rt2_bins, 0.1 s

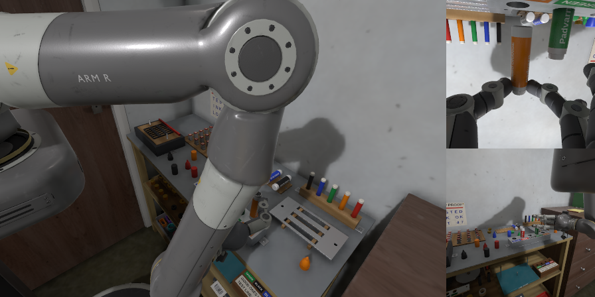R 493 -183 142, 98 16 -8, -16 99 0, 17, tips 0 -23 175, 30 96 176, 0 17 177, -30 95 176. Base. Camera 145 -430 584, 57 61 -55, 74 -67 2

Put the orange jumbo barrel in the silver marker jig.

0 126 127 124 128 124 129 251 128 128 128 128 128 128 128 128 128 128 128 128 128 128 128
